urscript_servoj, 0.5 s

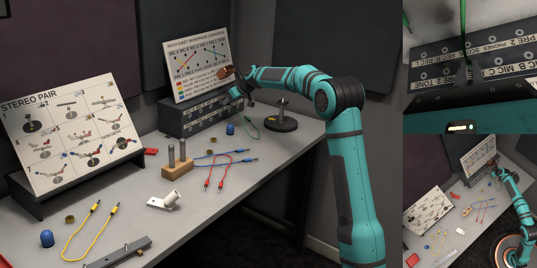R joints 78 22 84 35 38 -51, 335 -906 114, 48 -53 -70, 74 67 0, 12. Base. Camera 628 763 790, -9 -89 -45, -99 11 0
servoj([1.3621, 0.3779, 1.4609, 0.6181, 0.6717, -0.8979])
rq_move(226)
set_base([0.000, 0.000, 0.0000])

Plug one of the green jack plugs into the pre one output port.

servoj([1.3516, 0.4037, 1.4239, 0.6010, 0.6729, -0.8732])
rq_move(255)
